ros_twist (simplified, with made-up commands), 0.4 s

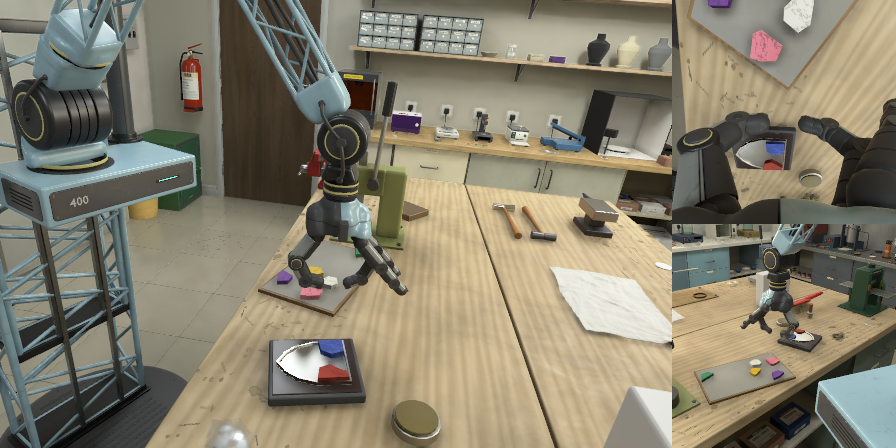R 644 134 83, 1 -1 -100, 77 64 0, 34, tips 0 -30 158, 30 125 157, 0 28 160, -30 122 159. Camera 1003 -482 509, -47 79 -39, 84 53 7

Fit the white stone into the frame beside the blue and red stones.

twist: {linear: {x: -0.117, y: 0.173, z: -0.023}, angular: {x: 0.02, y: 0.01, z: -0.03}}
gripper: {position: 0.035}
thumb: {thumb_x: 0.000, thumb_y: 0.000, thumb_z: 0.000}
index: {index_x: 0.000, index_y: 0.000, index_z: 0.000}
middle: {middle_x: 0.000, middle_y: 0.000, middle_z: 0.000}
ring: {ring_x: 0.000, ring_y: 0.000, ring_z: 0.000}
